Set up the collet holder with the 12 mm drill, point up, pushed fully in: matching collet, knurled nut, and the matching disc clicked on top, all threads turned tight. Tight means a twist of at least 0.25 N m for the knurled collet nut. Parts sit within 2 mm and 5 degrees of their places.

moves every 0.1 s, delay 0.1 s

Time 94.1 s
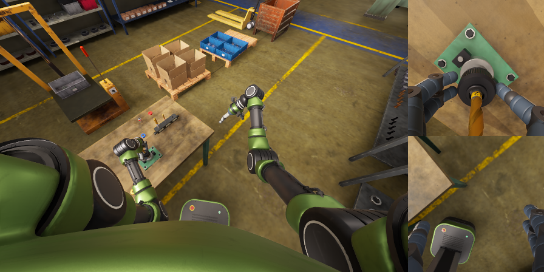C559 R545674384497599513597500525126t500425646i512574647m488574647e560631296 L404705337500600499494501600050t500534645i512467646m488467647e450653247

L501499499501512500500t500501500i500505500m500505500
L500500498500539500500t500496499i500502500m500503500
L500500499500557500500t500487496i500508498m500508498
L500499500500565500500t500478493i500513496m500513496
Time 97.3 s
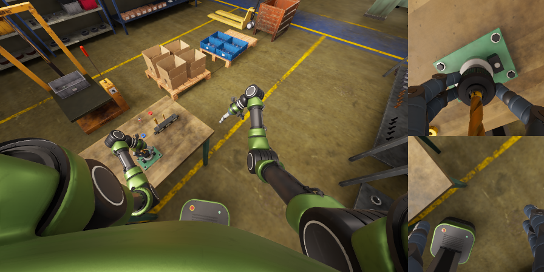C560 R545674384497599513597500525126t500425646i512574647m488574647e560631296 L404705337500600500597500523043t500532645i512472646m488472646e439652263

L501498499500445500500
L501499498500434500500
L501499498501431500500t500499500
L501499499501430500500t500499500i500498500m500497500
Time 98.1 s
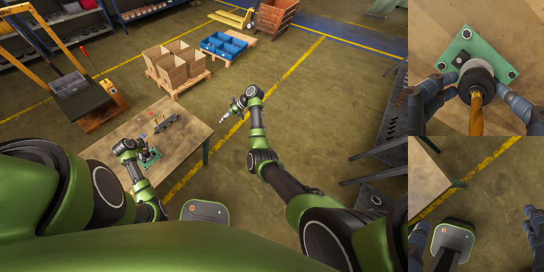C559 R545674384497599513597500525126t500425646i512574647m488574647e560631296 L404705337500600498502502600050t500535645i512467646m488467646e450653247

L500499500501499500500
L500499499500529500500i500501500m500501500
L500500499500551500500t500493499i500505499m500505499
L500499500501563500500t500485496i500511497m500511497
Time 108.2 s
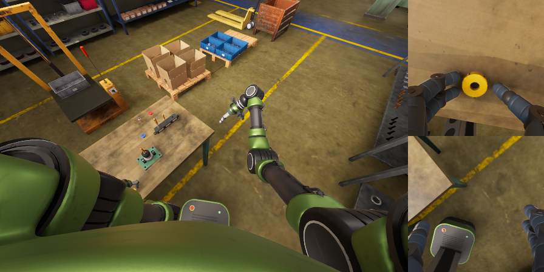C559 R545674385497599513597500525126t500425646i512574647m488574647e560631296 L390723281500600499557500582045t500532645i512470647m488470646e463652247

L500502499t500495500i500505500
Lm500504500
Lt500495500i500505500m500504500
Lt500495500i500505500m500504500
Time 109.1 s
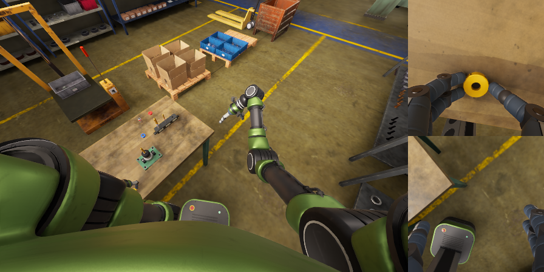C559 R545674385497599513597500525126t500425646i512574647m488574647e560631296 L390723281500600500557500582031t500526646i512478647m488478646e462652247

Lt500494498i500503499m500502499
Lt500490497i500505498m500504498
Lm500505498
Li500506499m500506499
Li500506499m500506499
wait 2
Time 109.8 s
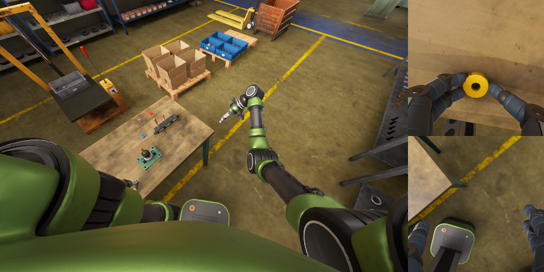C559 R545674385497599513597500525126t500425646i512574647m488574647e560631296 L390723281500600499557501582028t500524645i512479646m488479646e463652247

L500498499
L500493500
L501483505
L503472513
L505462522
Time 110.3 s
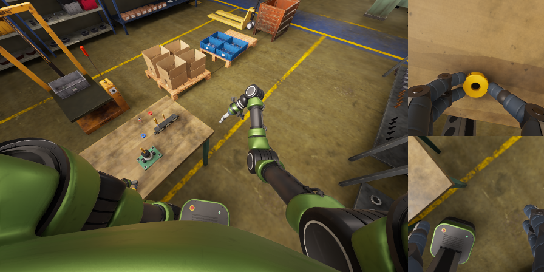C559 R545674385497599513597500525126t500425646i512574647m488574647e560631296 L391720282500600499557501582028t500524645i512478647m488479646e463652247

L506456530
L507452537
L508449541
L510449545
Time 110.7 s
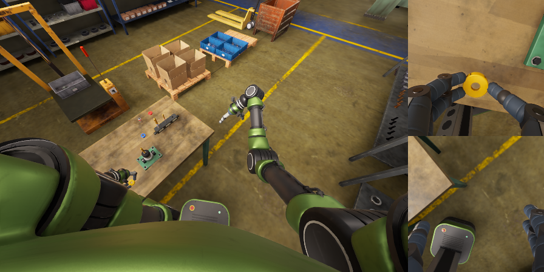C559 R545674385497599513597500525126t500425646i512574647m488574647e560631296 L392705293500600499557501582028t500524645i512478647m488479647e462652245

L511450547501501500500
L512454549
L514457550
L514463551
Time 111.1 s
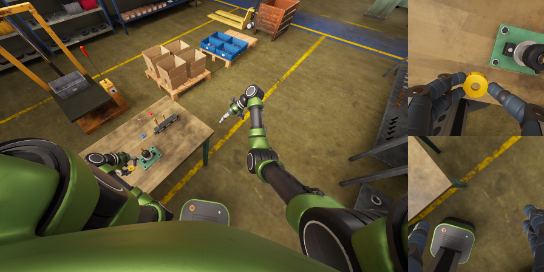C559 R545674385497599513597500525126t500425646i512574647m488574647e560631296 L396688310499600499558501582028t500524645i512478647m488479647e455653246

L515470551500500500500
L515479548
L514488544
L512497536
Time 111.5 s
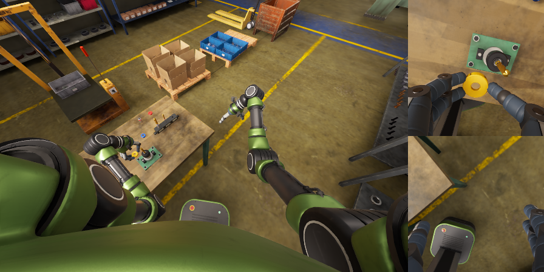C559 R545674384497599513597500525126t500425646i512574647m488574647e560631296 L401678327499600498558502582028t500524645i512478647m488479647e446653253

L510503528
L507504517
Lt500493499i500507498m500507498
hold
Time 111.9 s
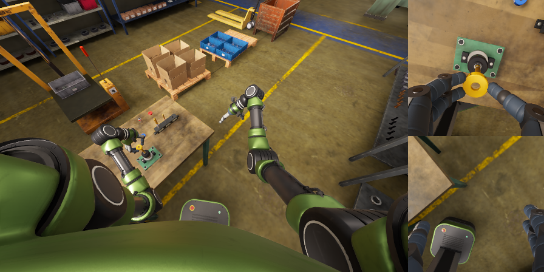C560 R545674384497599513597500525126t500425646i512574647m488574647e560631296 L404679337499600498558502582028t500524645i512478647m488479647e442653258

hold
hold
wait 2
L500500498
L501502498
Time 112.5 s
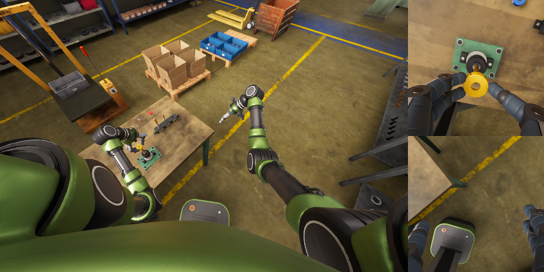C560 R545674384497599513597500525126t500425646i512574647m488574647e560631296 L404679337499600499558501582029t500524645i512478647m488479646e442653258

L501503498
L501505499
L501506499
L500508499
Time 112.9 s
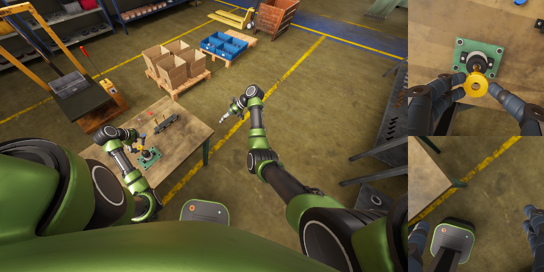C559 R545674384497599513597500525126t500425646i512574647m488574647e560631296 L404681337499600499558501582029t500524645i512478647m488479646e443653257

L500511499
L500514499
L501518499
L501522499
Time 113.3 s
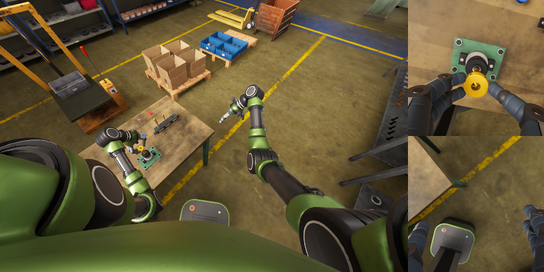C560 R545674384497599513597500525126t500425646i512574647m488574647e560631296 L404685337499600499558501582029t500524645i512479647m488479646e443653256

L500524498
L500525498
L500522498
L501519499
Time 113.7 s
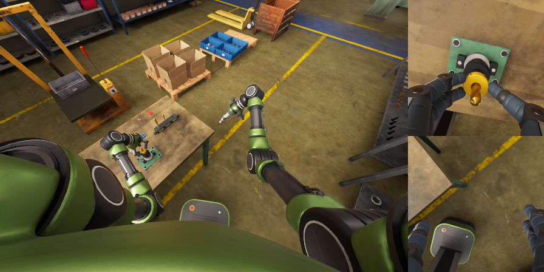C559 R545674384497599513597500525126t500425646i512574647m488574647e560631296 L404693337499600499558501582029t500524645i512479647m488479646e444653255

L501514499
L500510499
L500506499
L500504499
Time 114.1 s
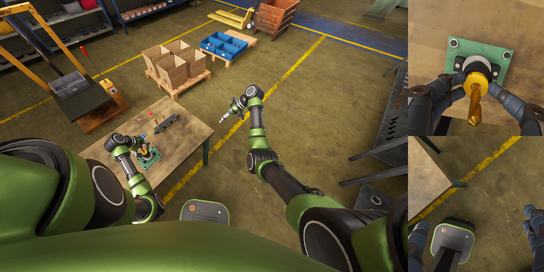C559 R545674384497599513597500525126t500425646i512574647m488574647e560631296 L404698337499600499558501582028t500524645i512479646m488479646e445653254

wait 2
Lt500494499i500505499m500504499
L500499499t500498500i500502500m500501500
L501498499t500501500i500499500m500499500
L501496500501500499500t500502500i500498500m500498500
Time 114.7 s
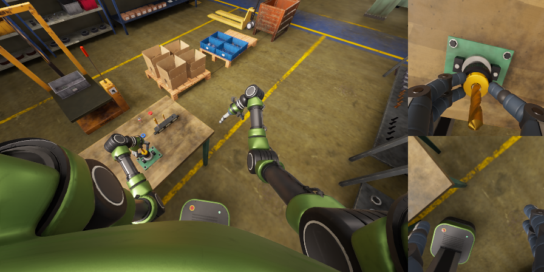C559 R545674384497599513597500525126t500425646i512574647m488574647e560631296 L404699337499600499558501582029t500525646i512479647m488479646e445653254

L501494500t500503500i500497500m500497500
L501492499t500503500i500497500m500497500
L501491499501500500500t500501500
L501491499t500495500i500505500m500504500
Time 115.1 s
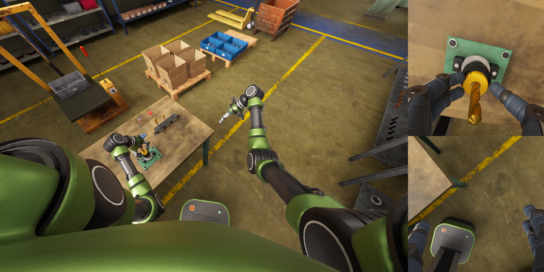C560 R545674384497599513597500525126t500425646i512574647m488574647e560631296 L404697337500600500558500582035t500528646i512476647m488476647e445653254

L501493499t500487500i500512500m500511500
L501495500t500487500
Lt500496498i500503499m500503499
Lt500497500i500503500m500503500
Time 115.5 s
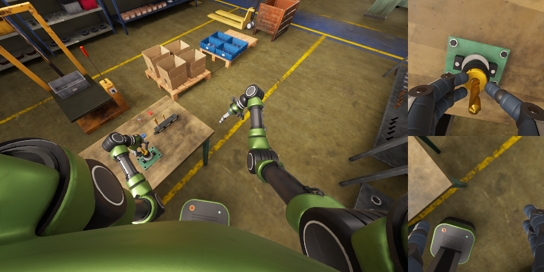C559 R545674384497599513597500525126t500425646i512574647m488574647e560631296 L404695337500600500558500582018t500518646i512483647m488483647e445653254

Lt500496499i500503499m500502499
Lt500491498i500507499m500506499
L500500498t500498500i500501500m500502500
L500501498t500498500i500502500m500502500
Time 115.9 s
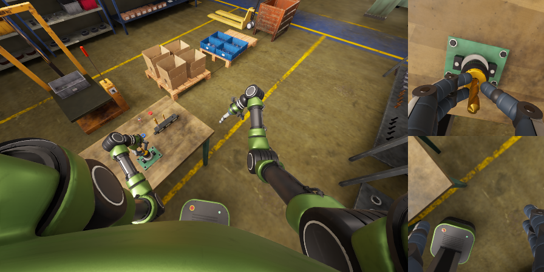C559 R545674384497599513597500525126t500425646i512574647m488574647e560631296 L404695338500600500558500582009t500513645i512487646m488486646e445653254

L500504499t500503502i500498501m500499501
L501506499t500502501
L501510499
L501514499
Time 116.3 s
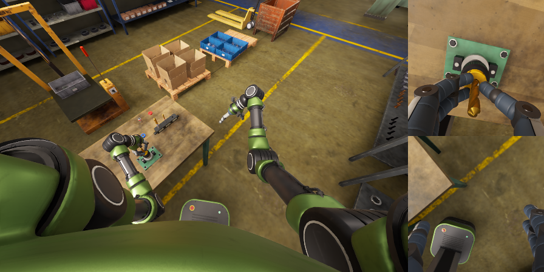C559 R545674384497599513597500525126t500425646i512574647m488574647e560631296 L404696338500600500558500582008t500513645i512488646m488487646e445653254

L501517498
L500519499t500502501
L500519499t500503501i500499501
L500518499i500498501
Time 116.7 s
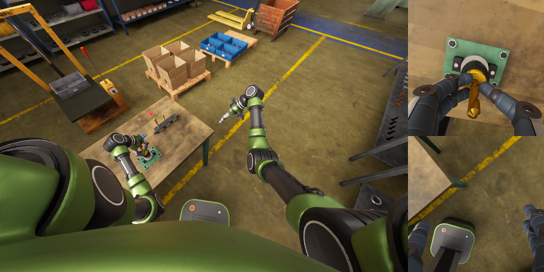C559 R545674385497599513597500525126t500425646i512574647m488574647e559631298 L403697339499600502558499582009t500513645i512487646m488487646e444653256

L500513498t500500501i500500501
L500507498t500496499i500503500m500503500
L500501498t500492497i500506498m500506498
L500496498t500492497i500507498m500506498
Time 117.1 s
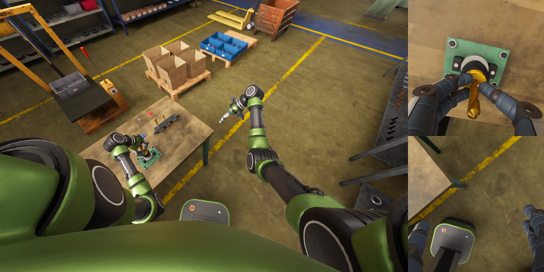C559 R545674385497599513597500525126t500425646i512574647m488574647e559631297 L404696339500600501558499582009t500513644i512487646m488487646e444653256

L501494499t500499499i500501499m500500499
L501493498t500511502i500489502m500489502
L501494497t500518502i500482502m500483502
L500497497t500517502m500485502
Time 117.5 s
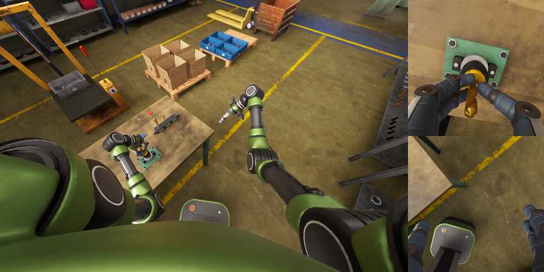C560 R545674384497599513597500525126t500425646i512574647m488574647e560631295 L404695337500600500558500582006t500512643i512489645m488488645e445653254

L500500498m500490501
L500503499
L500505500i500498500
L500507499
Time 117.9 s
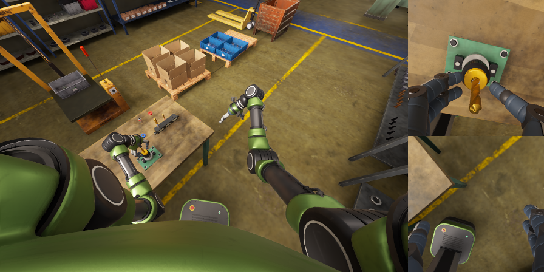C559 R545674384497599513597500525126t500425646i512574647m488574647e560631296 L404695337500600500558500582037t500528645i512474647m488473647e445653254

L500508499
L501509498
L501507499
L501504499
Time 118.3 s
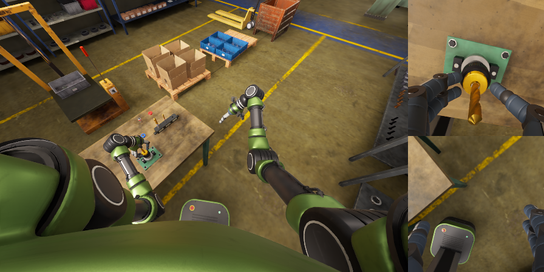C560 R545674384497599513597500525126t500425646i512574647m488574647e560631296 L404698337500600500558500582039t500528645i512473647m488473647e445653254

hold
hold
Lt500496500i500505500m500504500
Lt500495500m500505500
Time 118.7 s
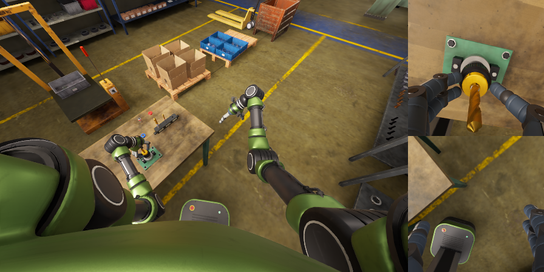C560 R545674384497599513597500525126t500425646i512574647m488574647e560631296 L404699337500600500558500582039t500528645i512473647m488473647e445653254

Lt500495500i500505500m500505500
Lt500495500i500505500m500505500
Lt500501500i500501500m500502500
Lt500496499i500504499m500503499
L500500499t500492497i500507498m500506498
Lt500488496i500509497m500508497
hold
Li500510497m500509497
hold
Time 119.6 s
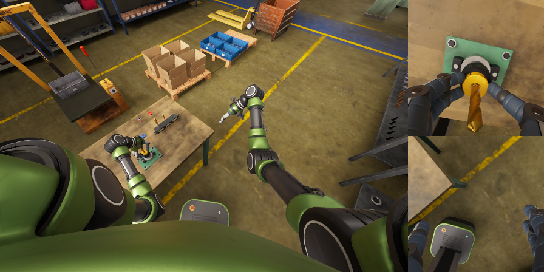C559 R545674384497599513597500525126t500425646i512574647m488574647e560631296 L404699337500600500558500582029t500523645i512477647m488477647e445653254

L500499499
L500498499
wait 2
Lt500495499i500505499m500505499
Lt500501500i500499500m500499500
Lt500502500i500498500m500498500
Lt500503500i500497500m500497500
Lt500503500i500496500m500496500
Lt500507500i500492500m500492500
Lt500512500i500488500m500487500
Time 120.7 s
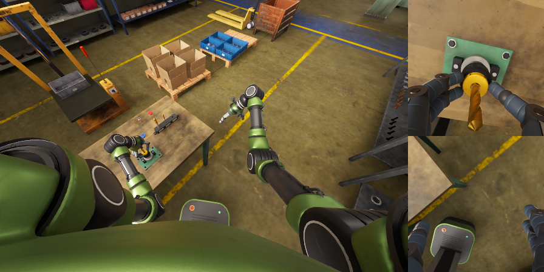C559 R545674384497599513597500525126t500425646i512574647m488574647e560631296 L404699337500600500558500582035t500527645i512474647m488475647e445653254

hold
Lt500507500m500493500
hold
hold
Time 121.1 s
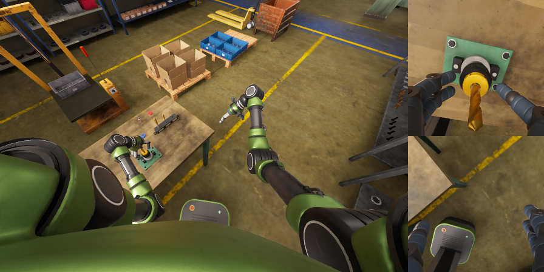C559 R545674384497599513597500525126t500425646i512574647m488574647e560631296 L404699337500600500558500582057t500538645i512463647m488463647e445653254

Lt500501500
L501499499
L501497499
L501493499
L501487499
L502481499500500502500t500508500i500492500m500492500
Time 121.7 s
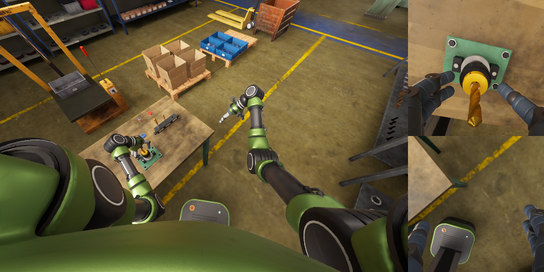C559 R545674384497599513597500525126t500425646i512574647m488574647e560631296 L404698337500600500558500582059t500539645i512462647m488462647e445653254

L504475501501500504500t500513500i500487500m500487500
L507471502502499507500
L511469504502498510500
L516468506503498513500
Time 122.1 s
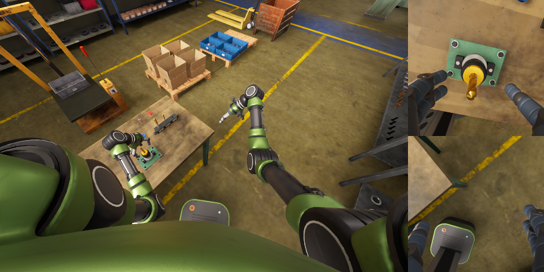C560 R545674384497599513597500525126t500425646i512574647m488574647e560631296 L406689338494600502557502582082t500550645i512451647m488451647e446653253

L519467507504498516500
L522468507506497518500
L524469507507497519500
L526472505509498520500
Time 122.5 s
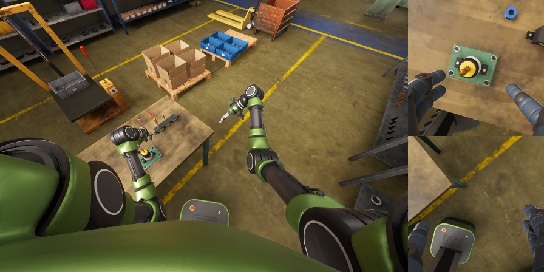C560 R545674384497599513597500525126t500425646i512574647m488574647e560631296 L411679341475597506554509584085t500552645i512450647m488450647e448653249

L526474502510499521500
L525478497511499521500
L523482492512500520500
L520487484514501519500
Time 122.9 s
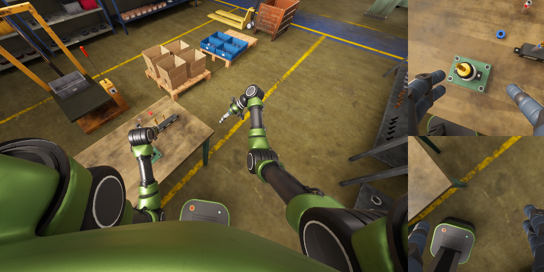C559 R545674384497599513597500525126t500425646i512574647m488574647e560631296 L420670342452586515549512586085t500552645i512450647m488450647e450653240

L515491476516502518500
L510494469516503516500
L504497465516505514500
L500499466515506512500
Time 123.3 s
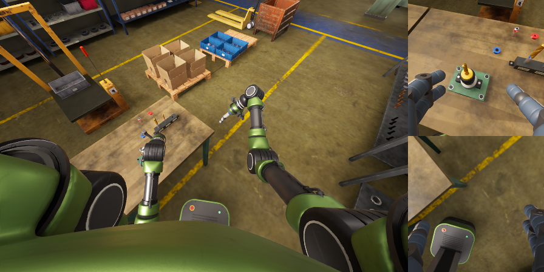C559 R545674384497599513597500525126t500425646i512574647m488574647e560631296 L424667334436571531549507587085t500552645i512450647m488450647e446649221

L497501469513505510500
L497501477509504507500
L498501486
hold
